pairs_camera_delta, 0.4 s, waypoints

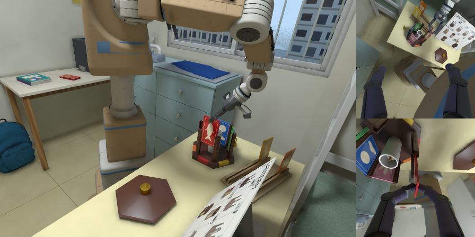R 142 5 844, -55 58 60, -56 28 -78, 0, tips 0 -6 145, 0 7 146. L -23 -415 976, 23 97 5, -21 10 -97, 126, tips 0 75 146, 0 -74 147. Base. Camera 597, 7 -89 -45

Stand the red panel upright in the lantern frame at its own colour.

R: position x=-5 y=+61 z=+30 rotation rx=+0.0 ry=+0.3 rz=-0.3 thumb thumb_x=+0 thumb_y=+23 thumb_z=-14 index index_x=+0 index_y=-34 index_z=-23 | L: position x=+0 y=+0 z=+0 | base forward=+0 left=+0 turn_left=+0.0
